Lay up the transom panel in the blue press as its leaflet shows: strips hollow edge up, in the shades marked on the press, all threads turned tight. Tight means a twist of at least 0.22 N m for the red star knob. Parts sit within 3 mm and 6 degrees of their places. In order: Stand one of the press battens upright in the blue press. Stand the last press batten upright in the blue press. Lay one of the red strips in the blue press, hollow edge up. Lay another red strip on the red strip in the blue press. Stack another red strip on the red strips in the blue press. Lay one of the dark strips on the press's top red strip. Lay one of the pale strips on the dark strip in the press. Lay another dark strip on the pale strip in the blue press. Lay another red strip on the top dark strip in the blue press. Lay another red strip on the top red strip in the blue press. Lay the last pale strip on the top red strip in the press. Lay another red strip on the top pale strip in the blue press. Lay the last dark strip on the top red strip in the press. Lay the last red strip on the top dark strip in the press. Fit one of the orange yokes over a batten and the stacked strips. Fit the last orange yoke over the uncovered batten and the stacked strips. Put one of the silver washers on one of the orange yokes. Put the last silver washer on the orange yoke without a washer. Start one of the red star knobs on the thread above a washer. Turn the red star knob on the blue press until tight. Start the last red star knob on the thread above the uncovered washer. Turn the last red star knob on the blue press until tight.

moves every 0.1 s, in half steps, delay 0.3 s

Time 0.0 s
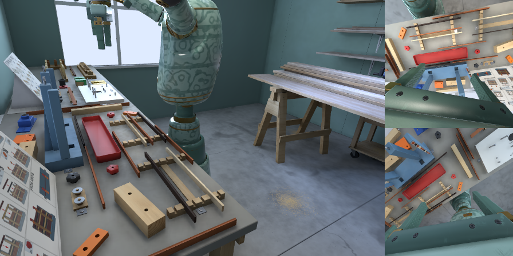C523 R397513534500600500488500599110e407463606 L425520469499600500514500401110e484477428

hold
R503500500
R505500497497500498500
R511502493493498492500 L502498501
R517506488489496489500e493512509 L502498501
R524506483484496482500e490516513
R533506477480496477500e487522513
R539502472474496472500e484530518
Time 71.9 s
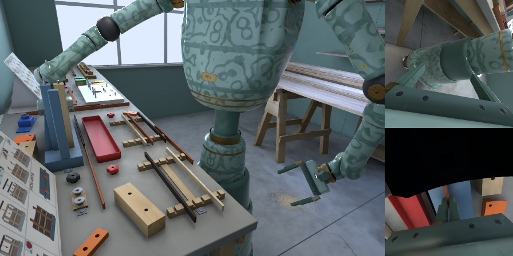C523 R379599457500600501413501451006e418506504 L590632425425562523477443579110e620529394

hold
hold
R500494500
R502486501
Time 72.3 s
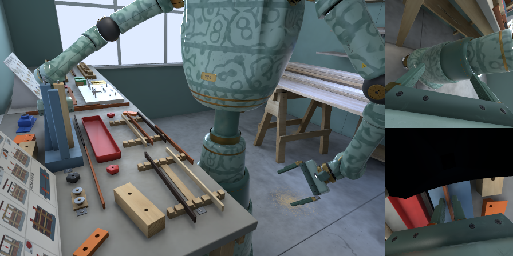C523 R379599457501600501413501451018e418506504 L590632425425562523477443579110e621529394

R508472503
R518460509500500500522
R541460522
R566468536e494460569
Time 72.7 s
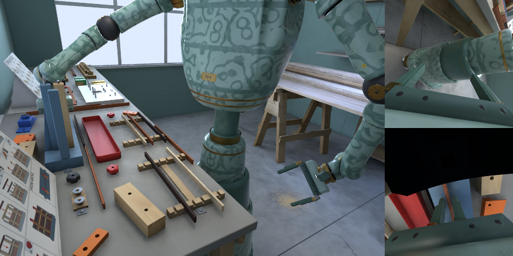C523 R380597457501600500413501451018e418505505 L590632425425562523477443579110e620529394

R586478539
R595486531
R601500508
R600508479
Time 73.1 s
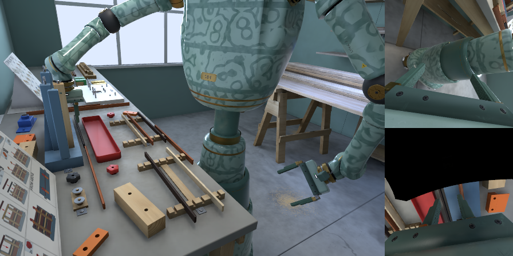C523 R390589463500600500413500451040e416498517 L590632425425562523477443579110e620529394

R588512449
R574510428
R556504409
R537498397
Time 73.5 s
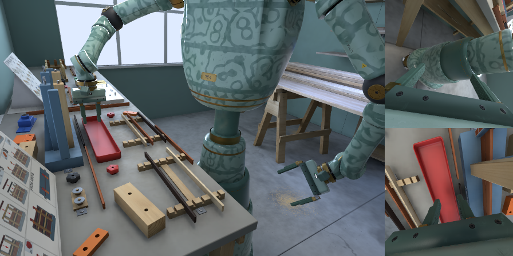C523 R410589462500600500413500451040e417496524 L590632425425562523477443579110e621529394

R527492391
R524488389
R521488389
R521488392
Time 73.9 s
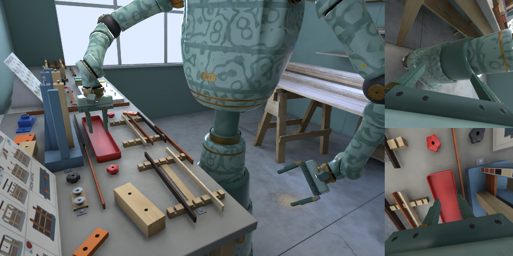C523 R421590443501600501413501451040e417504510 L590632425425562523477443579110e621529394

R519488398
R516490411
R512492439
R506496469
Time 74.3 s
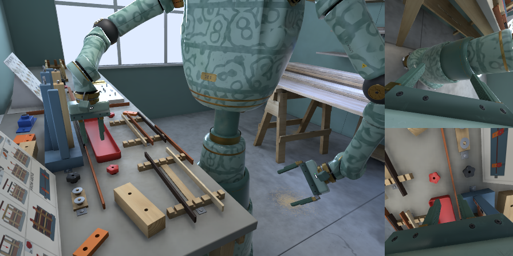C523 R425588420501600501413501451040e420508489 L590632425425562523477443579110e621529394

R501498488
hold
hold
hold
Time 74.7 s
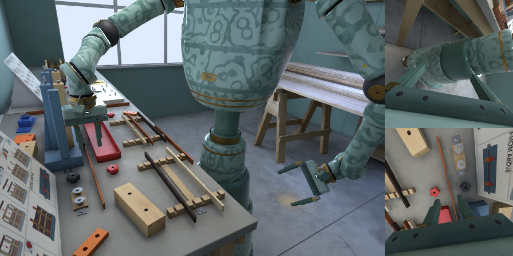C523 R427587408501600501413501451040e424509477 L590632425425562523477443579110e621529394

hold
R499508502500500500478
R500520500
R501540498
R501556498
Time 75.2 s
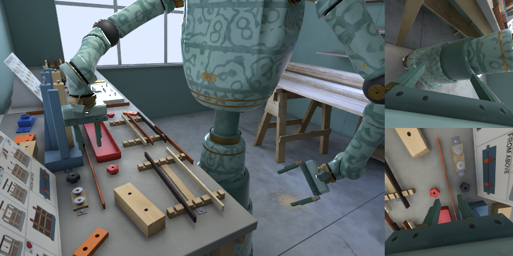C523 R427587408500600501413501451035e425509476 L590632425425562523477443579110e621529394

R500566500
R501566498499502502500
R503560500
R502550501
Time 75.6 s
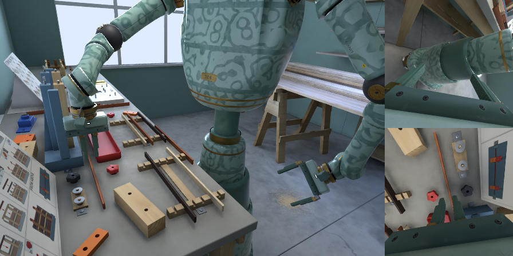C523 R427596408501600501413501451018e428513474 L590632425425562523477443579110e621529394

R500542500
R500536500
R500524500
R500514500
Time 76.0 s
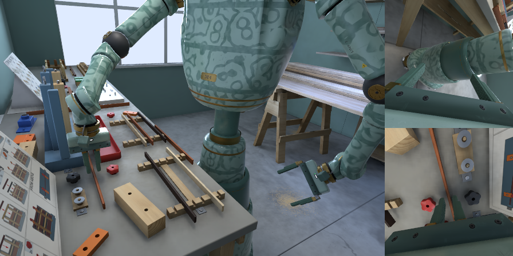C523 R427608408500600501412501452018e434518470 L590632425425562523477443579110e621529394

hold
R500502500
hold
hold
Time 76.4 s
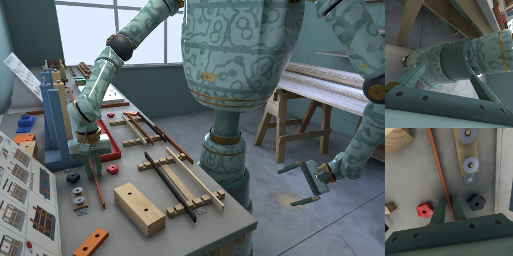C523 R427613407500600501412500452018e438520468 L590632425425562523477443579110e621529394

R500498500500500500482
hold
hold
hold
hold
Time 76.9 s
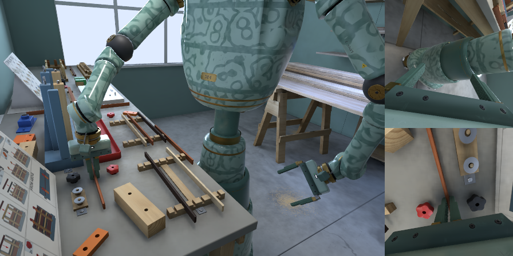C523 R427613407500600500412500452005e438520468 L590632425425562523477443579110e621529394

hold
R500494500
R500486500
R499468502e476484511
R499450502
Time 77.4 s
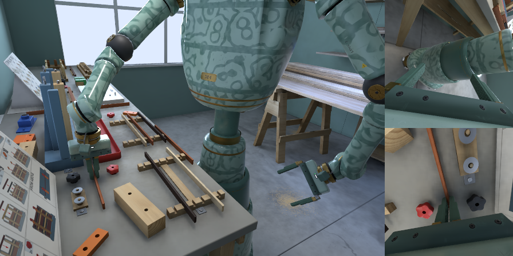C523 R427613407500600500412500452005e438520468 L590632425425562523477443579110e621529394

R499436504
R500430510
R497426526
R496422548
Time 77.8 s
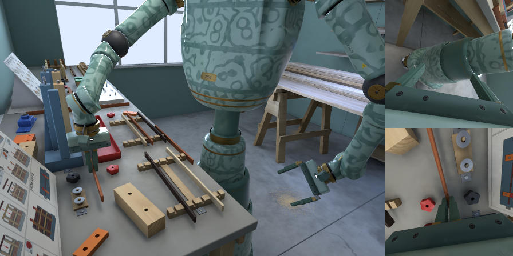C523 R427605408500600500412500452005e434517471 L590632425425562523477443579110e620529394

R493418563
R493416573
R492418578
R490418578
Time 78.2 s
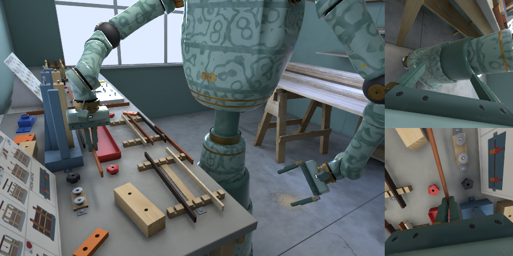C523 R427589414499600500412499452005e424511480 L590632425425562523477443579110e620529394

R482420575
R470420568
R453422560
R440424554
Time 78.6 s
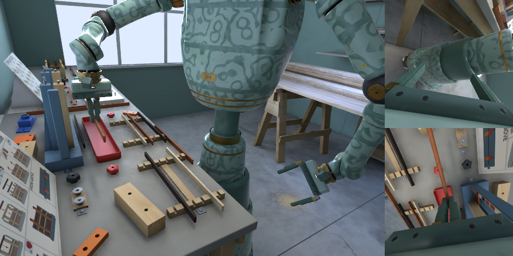C523 R425572430499600500412499452005e416501498 L590632425425562523477443579110e620529394

R432424551
R432424551
R429422551
R431426550
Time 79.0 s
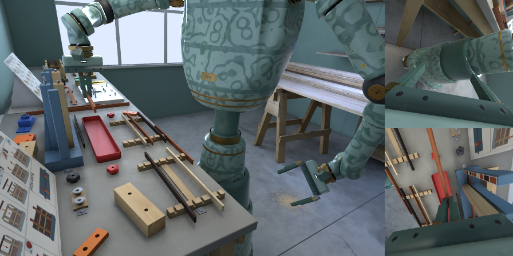C523 R414556443500600500412500452005e412490512 L590632425425562523477443579110e620529394

R425436543
R419452536
R414476522
R416498510500498500500
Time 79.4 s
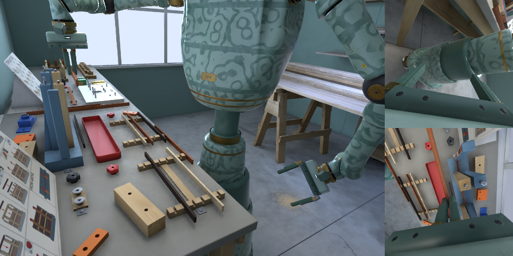C523 R400540453500600500412500452005e413481523 L590632425425562523477443579110e621529394

R438520502496498499500
R466534498493500499500
R487538500
R498532499497500500500
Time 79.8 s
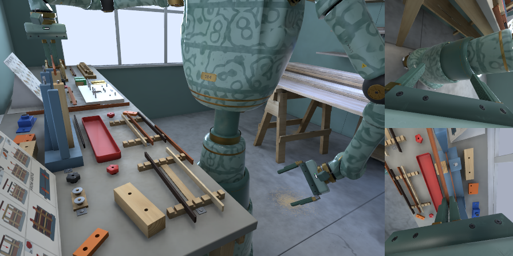C523 R382536457502600500413502451005e412479523 L590632425425562523477443579110e621529394

R500524500
R499518504
R498514506502500501500
R497512508504500501500
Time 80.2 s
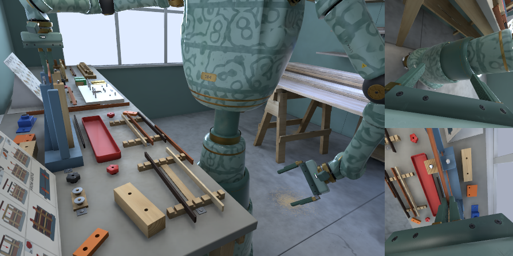C523 R380543457502600497413500451005e412481522 L590632425425562523477443579110e620529394

R498514506504500501500
R497514508503500502500
R497512508503500502500
hold
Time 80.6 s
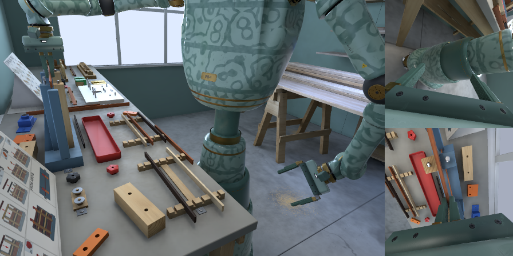C523 R379546457502600499413501451005e412483521 L590632425425562523477443579110e621529394

hold
hold
R495502506
R496502505
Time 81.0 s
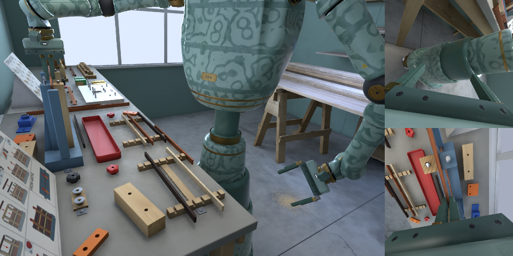C523 R379548457500600501413501451005e412483521 L590632425425562523477443579110e621529394

R499510502
R500522500e500500497
R500552500
R500580500
R500600500
R500604500
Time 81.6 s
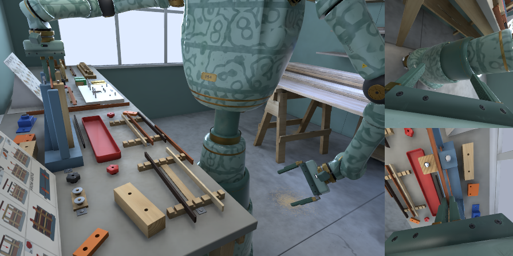C523 R379550457500600501413501451005e412483520 L590632425425562523477443579110e620529394

R500604500
R502602501
R502596501
R500582500
